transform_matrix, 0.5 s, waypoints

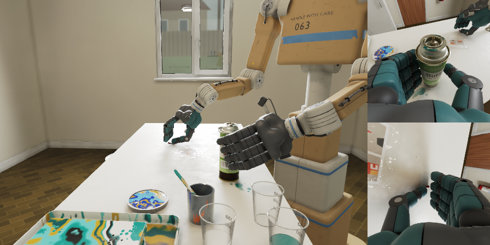R 533 -423 33, 38 -49 -79, 48 -62 62, 7, tips 0 -18 180, 43 15 184, 14 15 184, -14 15 184, -43 15 184. L 621 12 104, 33 -82 -47, -93 -37 0, 59, tips 0 52 180, 43 -32 183, 14 -33 183, -14 -32 183, -43 -32 183. Camera 1227 492 365, -62 -75 -22, -77 64 -1
right matrix: 0.790 0.482 0.379 0.533 0.614 -0.621 -0.488 -0.423 0.000 0.618 -0.786 0.033; gripper: 0.007; thumb: 0.000 -0.018 0.180; index: 0.043 0.015 0.184; middle: 0.014 0.015 0.184; ring: -0.014 0.015 0.184; little: -0.043 0.015 0.184
left matrix: 0.170 -0.930 0.325 0.621 -0.435 -0.367 -0.822 0.012 0.884 -0.002 -0.467 0.104; gripper: 0.059; thumb: 0.000 0.052 0.180; index: 0.043 -0.032 0.183; middle: 0.014 -0.033 0.183; ring: -0.014 -0.032 0.183; little: -0.043 -0.032 0.183

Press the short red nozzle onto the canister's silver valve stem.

right matrix: 0.794 0.416 0.443 0.534 0.608 -0.546 -0.576 -0.424 0.002 0.727 -0.687 0.036; gripper: 0.010; thumb: 0.000 -0.021 0.181
left matrix: 0.168 -0.930 0.326 0.621 -0.435 -0.367 -0.822 0.012 0.885 -0.004 -0.466 0.103; gripper: 0.044; thumb: 0.000 0.036 0.178; index: 0.043 -0.025 0.181; middle: 0.014 -0.025 0.181; ring: -0.014 -0.025 0.181; little: -0.043 -0.025 0.181
